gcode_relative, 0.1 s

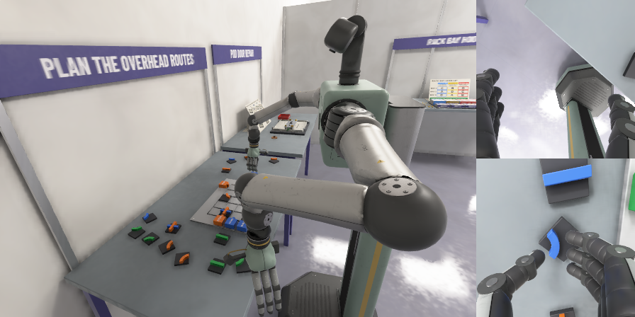R 493 -405 877, 1 5 -100, 15 99 5, 25, tips 0 -22 145, 23 21 146, 0 21 146, -23 21 147. L 277 462 962, -3 5 -100, 48 -88 -5, 126, tips 0 76 145, 23 -74 147, 0 -74 147, -23 -74 147. Base. Camera 182 893 1550, 28 -87 -41, -96 -28 -6

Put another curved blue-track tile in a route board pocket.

T1 G91 G1 X0.0 Y0.4 Z-8.6 A0.0 B0.1 C-0.6 S21.9
T1 M100 (thumb) 0.0 3.4 -0.1
T1 M100 (index) 0.0 -2.9 -0.1
T1 M100 (middle) 0.0 -3.0 -0.1
T1 M100 (ring) 0.0 -4.4 -0.1
